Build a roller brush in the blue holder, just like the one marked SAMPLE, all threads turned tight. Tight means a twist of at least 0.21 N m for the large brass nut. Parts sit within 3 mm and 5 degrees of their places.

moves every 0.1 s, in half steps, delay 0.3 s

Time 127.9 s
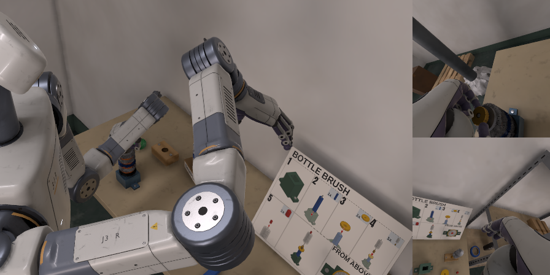C541 R530677458500600500599500512096t515488623i521606624m504606625r487607622l472604602e507644372 L444794577500600501598500481013t517473606i518435607m507456572r490460564l479461558e422757505

L498500501500610500500i501508497m500500497r500500497l500500498e357478498
L499500503500614500500
L499500503500616500500m500500497r500499497l500499498e347444525
L501500502499614498500
L501500502499614498500m500500497l500499498e367406555
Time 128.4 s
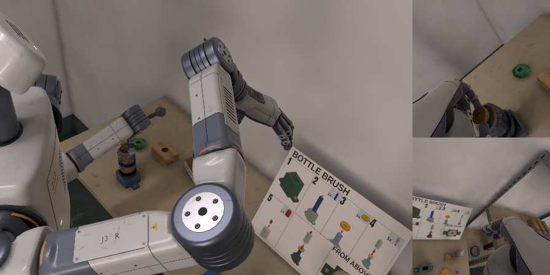C541 R530677458500600500599500512096t515488623i521606624m504606625r487607622l472604602e507644372 L443794577499600500553501415012t518472606i518435608m507456567r490460559l479461554e397757502

L501500502499616498500m500499498r499499499
L501500502499612498500t499495498m500499498l500499499
L501500502499604498500r499499499
L502500504499596498500i501507497r500499499
L502500504499576498500e509358623
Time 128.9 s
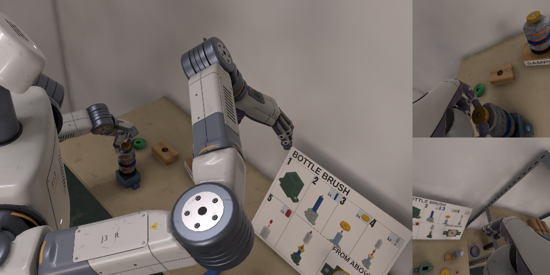C541 R530677458500600500599500512096t515488623i521606624m504606625r487607622l472604602e507644372 L443794578499600501445500417012t518472606i518435608m507455563r490459557l479459551e358729520

L501500502497556499500e522406582
L501500502497544499500e518458540
L501500502500544500500e513486518
L499500503502546499500e511510506
L501500502500556500500e509546485
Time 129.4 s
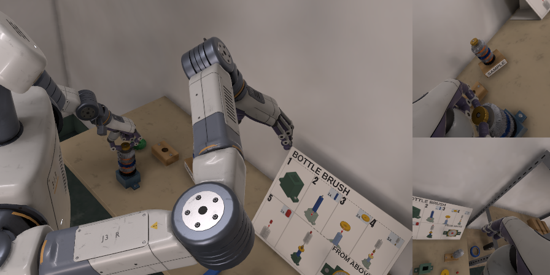C541 R530677458500600500599500512096t515488623i521606624m504606625r487607622l472604602e507644372 L444794578500600500406499467012t517472606i517435608m507455563r490458556l478459551e358701544

L503500501500564500500e512572473
L504498498499570498500e525570482
L502500499500584500500
L502500499500600500500
L504500500500608500500
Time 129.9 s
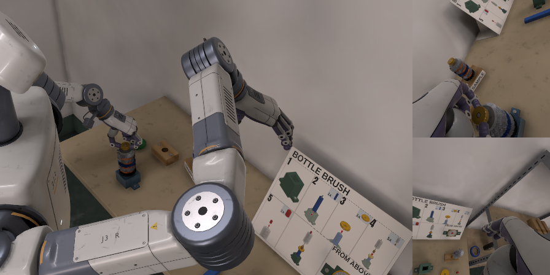C541 R530677458500600500599500512096t515488623i521606624m504606625r487607622l472604602e507644372 L444794578500600501401500511012t518472606i517435608m507455563r490458556l478459551e360708542

L504500498498604501500t500495498r500499500
L502500499499578503500t500498499i501503499
L500498500501544502500t500501500i500499500r500501500
L500498500501520502500t499503500i499497500r500501500
Lt499505501i499496500
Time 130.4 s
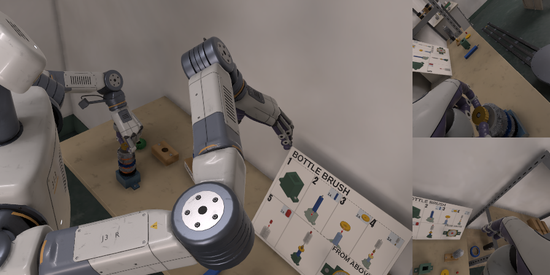C541 R530677458500600500599500512096t515488623i521606624m504606625r487607622l472604602e507644372 L444794578500600500449500586013t518472606i518435608m507455563r490457556l478459551e379713553

L500500500
L500502500500500500500t500502500m500500501r500500501l500500501
L500502500m500501505r500500503
Lt499499499m500501506r500501503l500502505
L499500498500474500500m500500506r500501507l500501503e478498490
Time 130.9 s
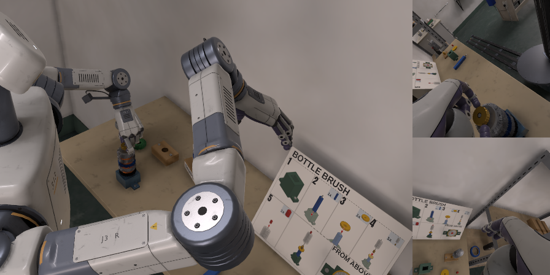C541 R530677458500600500599500512096t515488623i521606624m504606625r487607622l472604602e507644372 L444794578500600500456500590020t517477607i517430608m507455563r490458556l478459551e382712555

L500500500500438500500m500500506
L496500502500410500500m500500505l501502503
L495500502502394499500m500501504r500500502l501502503e418508440
L496500500502392499500r500500502l501501503e421510430
L497498499502396499500e434526420
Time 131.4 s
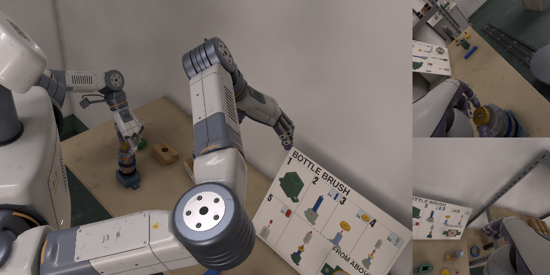C541 R530677458500600500599500512096t515488623i521606624m504606625r487607622l472604602e507644372 L445794578500600500426500567019t516477606i517430608m507456572r490459564l478460556e373713549

L500498500501398497500e452556403
L500498500501402497500l500499501e476588382
L500500500502402499500e502600377
L500500500502400499500l500500501e530604375
L500500500503398501500
